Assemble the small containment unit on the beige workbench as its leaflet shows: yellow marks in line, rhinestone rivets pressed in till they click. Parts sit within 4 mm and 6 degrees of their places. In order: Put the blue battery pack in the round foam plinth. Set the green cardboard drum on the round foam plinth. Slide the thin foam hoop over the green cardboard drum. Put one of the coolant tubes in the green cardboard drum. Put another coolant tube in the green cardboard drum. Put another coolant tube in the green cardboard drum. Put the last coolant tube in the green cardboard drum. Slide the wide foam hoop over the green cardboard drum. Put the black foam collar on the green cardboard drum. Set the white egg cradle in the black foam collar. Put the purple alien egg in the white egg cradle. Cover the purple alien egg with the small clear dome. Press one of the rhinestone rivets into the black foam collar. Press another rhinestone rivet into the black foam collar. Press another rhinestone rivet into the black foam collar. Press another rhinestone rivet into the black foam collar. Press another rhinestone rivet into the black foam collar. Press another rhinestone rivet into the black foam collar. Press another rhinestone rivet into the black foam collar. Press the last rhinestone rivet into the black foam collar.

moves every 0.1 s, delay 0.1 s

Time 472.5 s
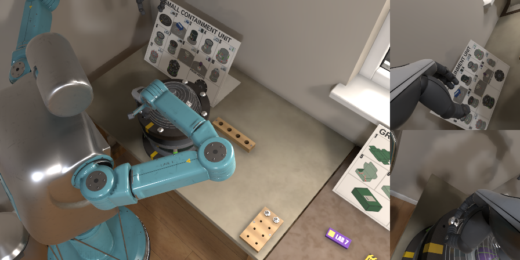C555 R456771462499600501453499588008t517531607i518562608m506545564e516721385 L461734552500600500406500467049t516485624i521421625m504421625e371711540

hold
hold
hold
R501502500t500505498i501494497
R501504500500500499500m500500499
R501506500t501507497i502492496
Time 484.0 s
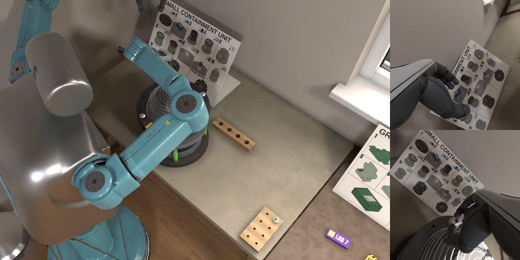C555 R472763498500600500568500573007t518531607i518562608m507544565e498713418 L461734552500600500406500467049t516485624i521421625m504421625e371711540

R496528504e498512506
R499516501
hold
hold
hold
hold
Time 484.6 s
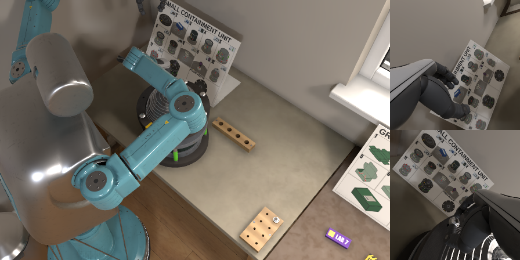C555 R470773500500600501567499574007t518531607i518562608m507544565e497719421 L461734552500600500406500467049t516485624i521421625m504421625e371711540

R501501500t500505498i500494498
R501503500498500500500i501493497m500500499e500506501
R501504500t501506497e500510502
R500505500i501493497m500501498e500510502
R500506500t501507497e501510501
R500506500
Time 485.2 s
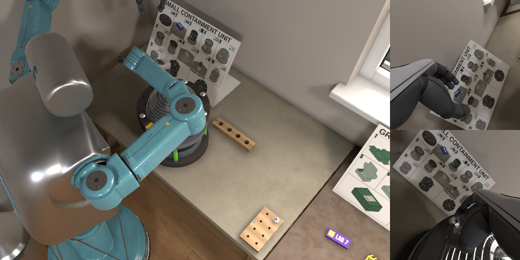C555 R470775500500600499567501574007t518531607i518562608m507545564e497722422 L461734552500600500406500467049t516485624i521421625m504421625e371711540

R500506500
R500506500
R500506500
R500506500e500508501
R500506500e501509500
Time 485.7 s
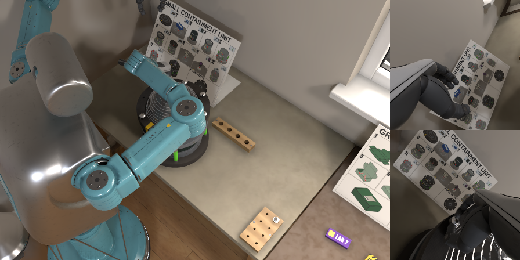C555 R470778500500600499567501574008t519531607i518562608m507545563e497725422 L461734552500600500406500467049t516485624i521421625m504421625e371711540

R500500500
hold
hold
hold
hold
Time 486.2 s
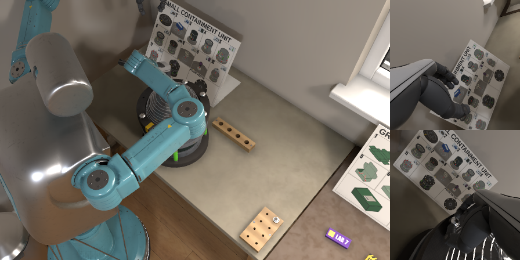C555 R470778500500600499567501574008t519530607i518562608m507545563e497726422 L461734552500600500406500467049t516485624i521421625m504421625e371711540

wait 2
Rt500503499i501497499
Rt500499500i500500501
Ri500501500
Rt500498500i500502500
Rt500497500i500503499
Rt500496501i500504500
Rt500497500i499504500
Rt499500499i499501500m500499502
R500494500t499499499i499502500
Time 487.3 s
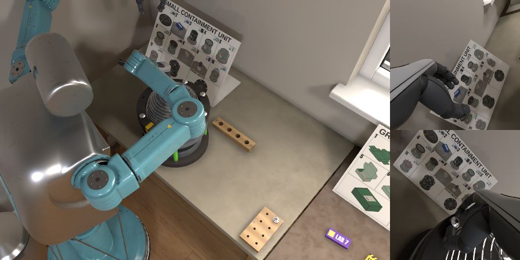C555 R470778500500600499567501574014t519526607i518566608m507545563e497726422 L461734552500600500406500467049t516485624i521421625m504421625e371711540

R500485500e499488499
R503472498m500499504
R506461494m500500506
R512457486500501500500t500501500m500499507
R521458478m500500506
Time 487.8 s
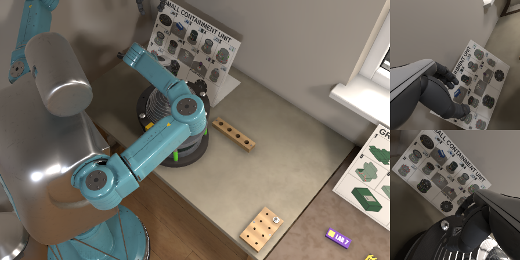C555 R471767499500600499567501574015t518526606i517568608m507544568e498720420 L461734552500600500406500467049t516485624i521421625m504421625e371710540

R528466470499502500500
R534476464499502500500e523488462
R537488460500502500500m500500501e525495456
R539497458500502500500e525502452
R539505459e522507451
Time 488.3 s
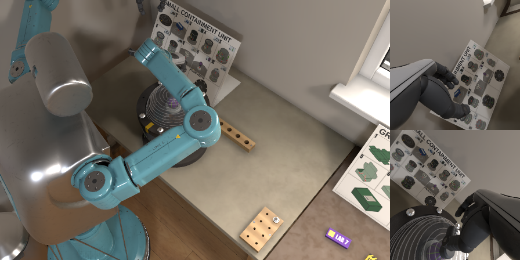C555 R488752480500600500570500572014t518527606i517568608m507544574e510714398 L461734552500600500406500467049t516485624i521421625m504421625e371711540

R538511460499502500500
R536516460
R536520460499502500500
R536522461500502500500
R536524462500502500500
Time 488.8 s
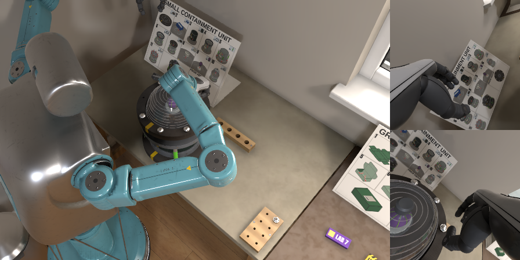C555 R507759458500600499572501569014t518527606i517568608m507544574e517722371 L461734552500600500406500467049t516485624i521421625m504421625e371711540

R535526463e499515452
R534527463500502500500
R534528463
R534529464500502500500
R533530464
